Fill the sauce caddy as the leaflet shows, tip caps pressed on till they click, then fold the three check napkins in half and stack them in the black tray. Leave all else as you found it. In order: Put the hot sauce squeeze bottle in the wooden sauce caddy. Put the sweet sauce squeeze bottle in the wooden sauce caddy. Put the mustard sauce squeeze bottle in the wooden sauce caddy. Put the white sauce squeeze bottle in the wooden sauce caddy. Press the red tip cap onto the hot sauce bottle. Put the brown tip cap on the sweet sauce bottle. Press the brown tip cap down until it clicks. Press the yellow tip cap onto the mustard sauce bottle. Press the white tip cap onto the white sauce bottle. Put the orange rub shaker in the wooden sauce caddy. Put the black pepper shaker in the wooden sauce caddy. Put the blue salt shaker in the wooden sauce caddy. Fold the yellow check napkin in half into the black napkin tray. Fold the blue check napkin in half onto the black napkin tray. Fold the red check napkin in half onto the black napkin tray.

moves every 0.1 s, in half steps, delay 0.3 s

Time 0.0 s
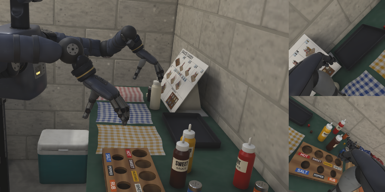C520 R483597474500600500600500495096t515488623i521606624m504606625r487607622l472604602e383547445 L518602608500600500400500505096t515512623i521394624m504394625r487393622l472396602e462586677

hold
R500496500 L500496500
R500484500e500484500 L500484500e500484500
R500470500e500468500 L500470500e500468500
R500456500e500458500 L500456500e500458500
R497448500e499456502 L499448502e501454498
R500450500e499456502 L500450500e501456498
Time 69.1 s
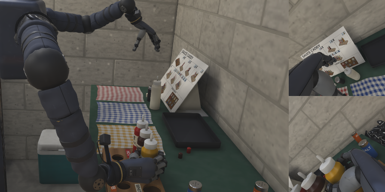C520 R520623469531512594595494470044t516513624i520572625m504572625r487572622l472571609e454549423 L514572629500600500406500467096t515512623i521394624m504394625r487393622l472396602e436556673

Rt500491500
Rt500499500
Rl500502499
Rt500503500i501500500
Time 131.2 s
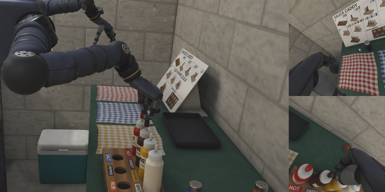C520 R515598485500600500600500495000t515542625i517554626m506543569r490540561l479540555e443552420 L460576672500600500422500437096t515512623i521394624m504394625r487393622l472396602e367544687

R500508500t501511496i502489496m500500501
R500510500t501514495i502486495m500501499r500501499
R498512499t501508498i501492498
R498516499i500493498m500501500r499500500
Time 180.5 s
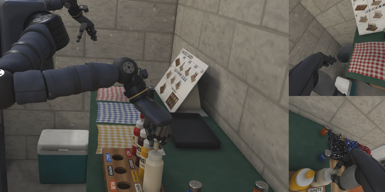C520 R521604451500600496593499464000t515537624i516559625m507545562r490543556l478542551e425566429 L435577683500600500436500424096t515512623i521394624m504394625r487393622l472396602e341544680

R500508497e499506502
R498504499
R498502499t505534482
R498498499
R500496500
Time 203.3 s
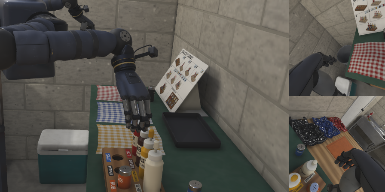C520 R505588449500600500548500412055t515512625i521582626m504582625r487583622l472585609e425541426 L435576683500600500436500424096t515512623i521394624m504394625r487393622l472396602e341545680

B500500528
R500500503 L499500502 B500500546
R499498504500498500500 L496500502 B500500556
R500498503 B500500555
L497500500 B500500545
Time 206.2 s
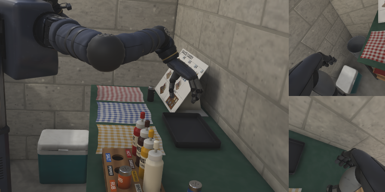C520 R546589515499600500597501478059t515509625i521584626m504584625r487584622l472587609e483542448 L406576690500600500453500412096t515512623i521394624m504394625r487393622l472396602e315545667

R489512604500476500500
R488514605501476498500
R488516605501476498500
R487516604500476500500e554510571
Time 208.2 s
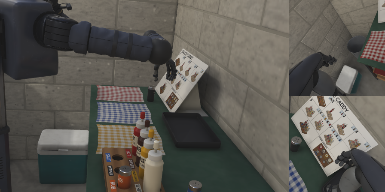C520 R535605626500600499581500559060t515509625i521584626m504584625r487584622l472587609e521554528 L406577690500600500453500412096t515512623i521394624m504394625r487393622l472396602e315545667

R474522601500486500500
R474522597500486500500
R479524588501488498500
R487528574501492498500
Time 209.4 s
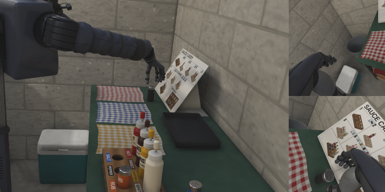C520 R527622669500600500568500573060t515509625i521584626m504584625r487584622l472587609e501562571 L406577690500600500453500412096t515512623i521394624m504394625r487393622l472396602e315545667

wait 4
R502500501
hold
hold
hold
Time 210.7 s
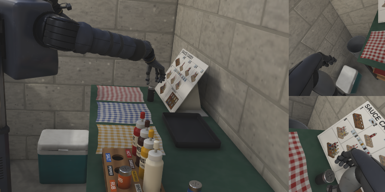C520 R527624669500600500568500573059t515510625i521584626m504584625r487584622l472586609e500563572 L406577690500600500453500412096t515512623i521394624m504394625r487393622l472396602e315545667

R500536500
R500528500
R498520499
hold
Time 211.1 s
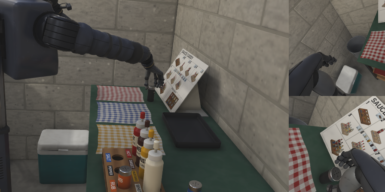C520 R526631669500600500568500573058t515510625i521583626m504583625r487584622l472586609e498566573 L406577690500600500453500412096t515512623i521394624m504394625r487393622l472396602e315545667

hold
hold
Rt500505500i500495500m500495500r500495500l500495500
hold
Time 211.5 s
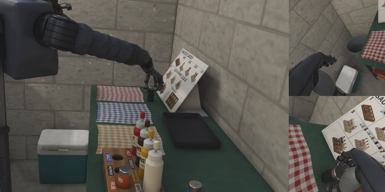C520 R526635669500600500568500573058t515510625i521583626m504583625r487584622l472586609e496568573 L406577690500600500453500412096t515512623i521394624m504394625r487393622l472396602e315545667

Ri500495500m500495500r500495500l500496500
R500500500t500504500i500495500m500495500r500495500l500496500
Rt500504500i500494500m500495500r500495500l500496500
Rt500504500i500494500m500495500r500495500l500496500
R500500500t500504500i500494500m500495500r500495500l500496500
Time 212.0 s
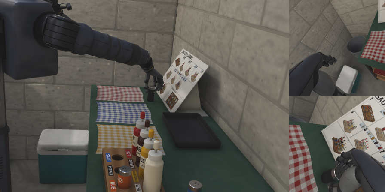C520 R526635669500600500568500573048t515515625i521578626m504578625r487578622l472580609e496568573 L406577690500600500453500412096t515512623i521394624m504394625r487393622l472396602e315545667

Rt500505500i500494500m500495500r500495500l500496500
Rt500505500i500494500m500495500r500495500l500495500
Rt500500499i500498500m500495500r500495500l500495500
Rt500505499i500497499m500499499r500494500l500492500
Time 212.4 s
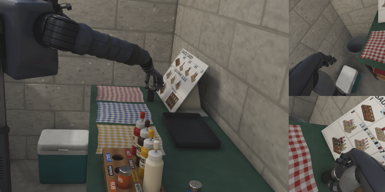C520 R526635670500600500568500573036t515520625i521570626m504571625r487572622l472575609e496568573 L406577690500600500453500412096t515512623i521394624m504394625r487393622l472396602e315545667

Rt501514497i500493498m500498499
Rt501522495i499490497m500497498
Rt502521495i499489497m500495498
Ri499488497m500493498r500499500l500499500
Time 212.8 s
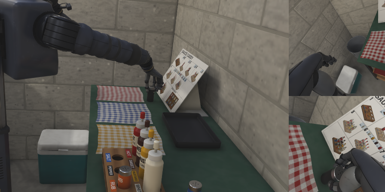C520 R526635670500600500568500573033t515520624i521567626m504569625r487565622l472567609e496568574 L406577690500600500453500412096t515512623i521394624m504394625r487393622l472396602e315545667

hold
hold
hold
R500486500
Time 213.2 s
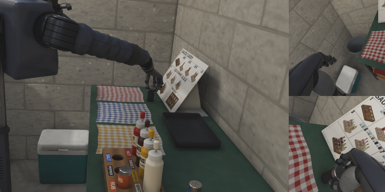C520 R526635670500600500568500573030t515523624i521568626m504569625r488563622l472565609e496568574 L406577690500600500453500412096t515512623i521394624m504394625r487393622l472396602e315545667

R500472497
R498454496
R496442492
R495430483500502500500
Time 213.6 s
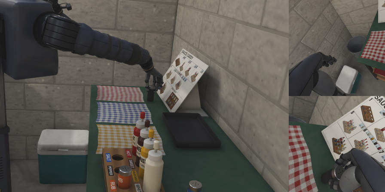C520 R526633670500600500568500573030t515523624i521568626m504569625r488563622l472564609e496568573 L406577690500600500453500412096t515512623i521394624m504394625r487393622l472396602e315545667

R494428469499506502500
R490434449499514502500
R489444430500520500500
R488452419498522499500
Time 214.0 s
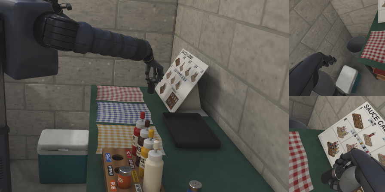C520 R525620667500600500569500572030t515523624i521568626m504569625r488563622l472564609e502562569 L406577690500600500453500412096t515512623i521394624m504394625r487393622l472396602e315545667

R487454413499524502500
R485454412499524502500e532486436
R485454412499524502500
R485454412499524502500t500519495
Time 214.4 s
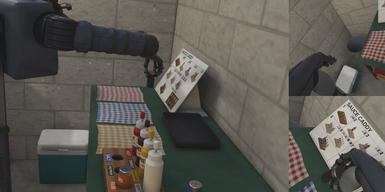C520 R523608652501600500579499562030t515523624i521568626m504569625r488563622l472564609e512556557 L406577690500600500453500412096t515512623i521394624m504394625r487393622l472396602e315545667

R485454412499524502500
R485454412497524500500
R487456413497524500500
R488458419499524502500
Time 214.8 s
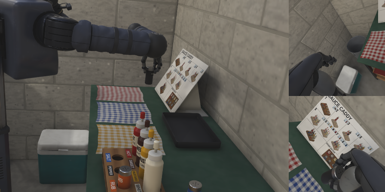C520 R520598633500600501589499547030t515523624i521568626m504569625r488563622l472564609e518552544 L406577690500600500453500412096t515512623i521394624m504394625r487393622l472396602e315544667

R488460424499522502500
R488466437499518502500
R491474450497514500500e505478474
R494482465497510500500e502474481
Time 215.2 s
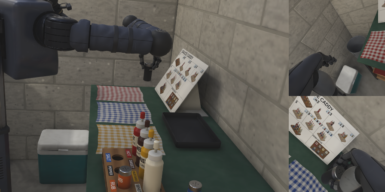C520 R517589615500600501595499530030t514523624i521567626m504569625r488563622l472564609e521548533 L406577690500600500453500412096t515512623i521394624m504394625r487393622l472396602e315544667

R497488478499506502500e500476487
R497494490
hold
hold
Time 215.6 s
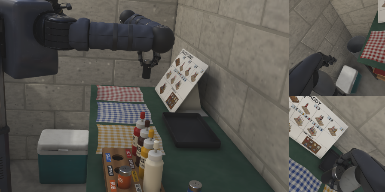C520 R515584606501600500598499521030t514523624i521567626m504569625r488563622l472564609e522543526 L406576690500600500453500412096t515512623i521394624m504394625r487393622l472396602e315544667

Rt502519495
hold
hold
B500500497
B500500488
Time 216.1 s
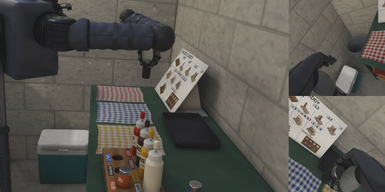C520 R515584605500600500598500521030t514523624i521567626m504569625r488563622l472564609e522542525 L406577690500600500453500412096t515512623i521394624m504394625r487393622l472396602e315545667

B500500474
R502500497500502500500 B500500459
R504500495 L505498497 B500500448
R502500494 B500500438
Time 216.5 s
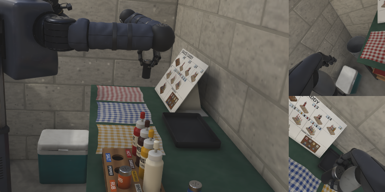C520 R516584604500600500598500520030t515523624i521568626m504569625r488563622l472564609e522542524 L408577690500600500451500413096t515512623i521394624m504394625r487393622l472396602e316545668

B500500431
R500498497 L500500500 B500500426
B500500425
B500500425
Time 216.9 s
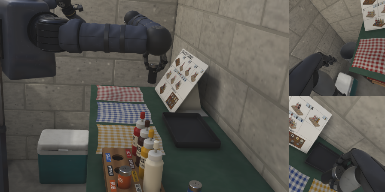C520 R523584584500600500600500504030t515523624i521568626m504569625r488563622l472564609e517542504 L429577685500600500439500421096t515512623i521394624m504394625r487393622l472396602e335545678

B500500427
B500500432
B500500441
B500500451
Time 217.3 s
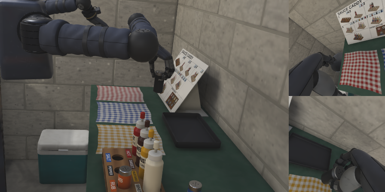C520 R527584553500600500598500482030t515523624i521568626m504569625r488563622l472564609e504542477 L459577673500600500423500436096t515512623i521394624m504394625r487393622l472396602e365545687

B500500463
L496500502 B500500476
R499500504 B500500490
L496500505
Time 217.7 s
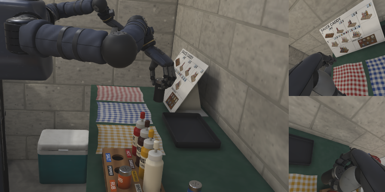C520 R526584528500600500594500465030t515523624i521568626m504569625r488563622l472564609e489542457 L480577658500600500413500451096t515512623i521394624m504394625r487393622l472396602e391545689

hold
hold
R500498500
hold
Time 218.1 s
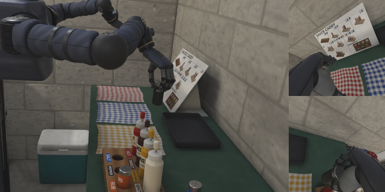C520 R525584522500600500592500460030t515523624i521568626m504569625r488563622l472564609e485542453 L484577654500600500411500455096t515512623i521394624m504394625r487393622l472396602e397545689

hold
hold
R488498496500504500500e496488492
R476498489500508500500e493474492
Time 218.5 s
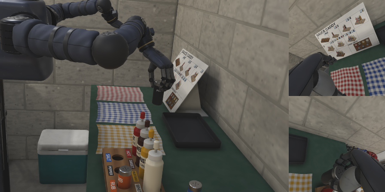C520 R525584523500600500592500460030t515523624i521568626m504569625r488563622l472564609e485542453 L484577655500600500411500455096t515512623i521394624m504394625r487393622l472396602e396545689

R462496480500512500500e488462486
R449496475500518500500e486452486
R436496468500522500500e482452484
R430498460500526500500e478454480
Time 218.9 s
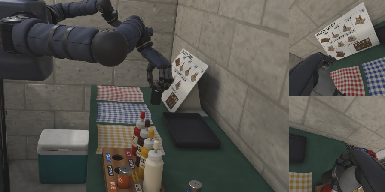C520 R523583522500600500591500458030t515523624i521568626m504569625r488563622l472564609e485539453 L484577655500600500411500455096t515512623i521394624m504394625r487393622l472396602e396545689

R434500451500526500500t503519496i499487496m501492497e471456475
R442504441499526502500e466460468
R452510432500526503500e457464458
R463514425500526503500e452478454
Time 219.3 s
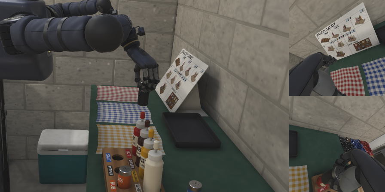C520 R510583515501600500583500444030t515523624i521568626m504569625r488563622l472564609e481530449 L484577655500600500411500455096t515512623i521394624m504394625r487393622l472396602e396545689

R469516420499526502500e450498448
R470516418500526500500e445516444
R474520423500524500500
R477526429499524502500t500520495m500494498
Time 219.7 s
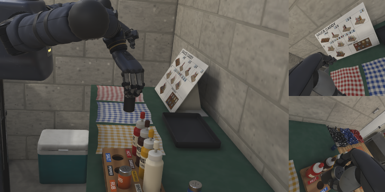C520 R499585501500600500571500429030t516522625i521567625m504569625r488563622l472564609e472523440 L484577655500600500411500455096t515512623i521394624m504394625r487393622l472396602e396545689

R488540437499520502500
R500554449500514500500
R513566461498508499500
R518574471497506500500
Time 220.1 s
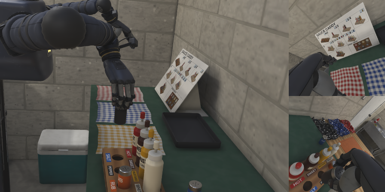C520 R494590484500600501556500417030t516522624i521567625m504569625r488563622l472564609e460528428 L484577654500600500411500455096t515512623i521394624m504394625r487393622l472396602e396545689

R518576481
R513574490500502500500
R507564495
R502552497
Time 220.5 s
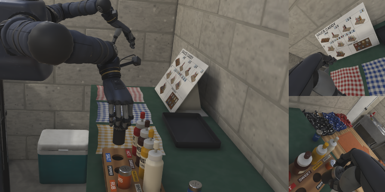C520 R495603475500600500550500413030t515523624i521567625m504569625r488563622l472564609e456536424 L484576654500600500411500455096t515512623i521394624m504394625r487393622l472396602e396545689

R501536498
R502524501
hold
R500502500
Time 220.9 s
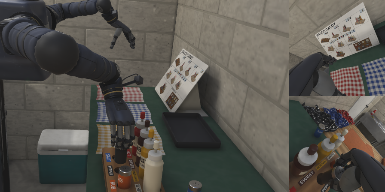C520 R497618473499600500549500413030t515523624i521567625m504569625r488563622l472564609e459540425 L484577655500600500411500455096t515512623i521394624m504394625r487393622l472396602e396545689

hold
hold
R502504501
R503510500
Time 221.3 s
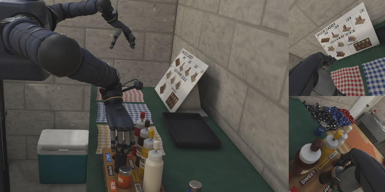C520 R498621473500600500549500413030t515523624i521567625m504569625r488563622l472564609e460542426 L484577655500600500411500455096t515512623i521394624m504394625r487393622l472396602e396545689

R503514500
R500514500
R500512500
R500510500
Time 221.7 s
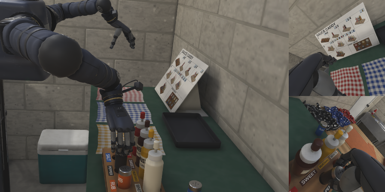C520 R498622473500600500549500413030t515523624i521567625m504569625r488563622l472564609e461542426 L484577655500600500411500455096t515512623i521394624m504394625r487393622l472396602e396545689

R500508500
R500508500
hold
hold
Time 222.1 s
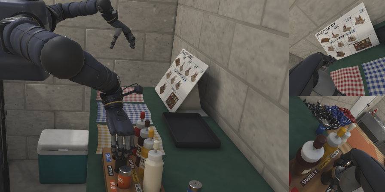C520 R498625473500600500549500413030t515523624i521567625m504569625r488563622l472564609e461543427 L484577655500600500411500455096t515512623i521394624m504394625r487393622l472396602e396545689

hold
R500508500
R500516500
R498520499
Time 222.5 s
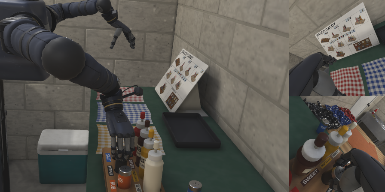C520 R498626473500600500549500413030t515523624i521567625m504569625r488563622l472564609e462543427 L484577655500600500411500455096t515512623i521394624m504394625r487393622l472396602e396545689

R498518499
R500514500
R499510502
R499508502
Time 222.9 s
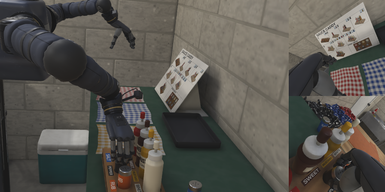C520 R498630473500600500549500413030t515523624i521567625m504569625r488563622l472564609e463545428 L484577655500600500411500455096t515512623i521394624m504394625r487393622l472396602e396545689

R500506500
hold
hold
R500502500t501515497i500491498m500495499
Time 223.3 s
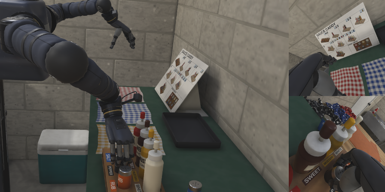C520 R498632473500600500549500413030t515523624i521567625m504569625r488563622l472564609e464546429 L484577655500600500411500455096t515512623i521394624m504394625r487393622l472396602e396545689

Rt500505499i500497499m500498499
Rt500499500i500501500m500501500r500501500l500501500
Rt500498500i500502500m500502500r500503500l500503500
Rt500497500i500503500m500503500r500504500l500504500
Rt500496500i500504500m500504500r500505500l500505500
Rt500493500i500510500m500508500r500514500l500513500
Rt500495500r500511500l501513500
